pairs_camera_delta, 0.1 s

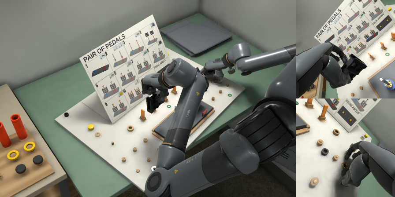R 291 -83 1549, -1 71 70, -86 -36 35, 17, tips 17 23 108, 26 70 109, 6 43 75, -13 40 67. L 21 -6 1200, -10 72 69, 68 55 -48, 7, tips 17 -29 108, 25 -59 109, 6 -45 63, -13 -42 57. Base. Camera 1045, 0 -71 -71

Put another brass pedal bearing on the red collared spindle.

R: position x=+0 y=+0 z=+0 rotation rx=+0.0 ry=+0.1 rz=+0.0 grip=+1 thumb thumb_x=+0 thumb_y=+0 thumb_z=+0 index index_x=+0 index_y=+0 index_z=+0 middle middle_x=+0 middle_y=+0 middle_z=+0 ring ring_x=+0 ring_y=+0 ring_z=+0 | L: position x=+48 y=-11 z=-12 rotation rx=-0.5 ry=+0.3 rz=+0.9 grip=-7 thumb thumb_x=+2 thumb_y=-7 thumb_z=-3 index index_x=-1 index_y=+7 index_z=-4 middle middle_x=+0 middle_y=+0 middle_z=+0 ring ring_x=+0 ring_y=+1 ring_z=+1 | base forward=+0 left=+0 turn_left=+0.0
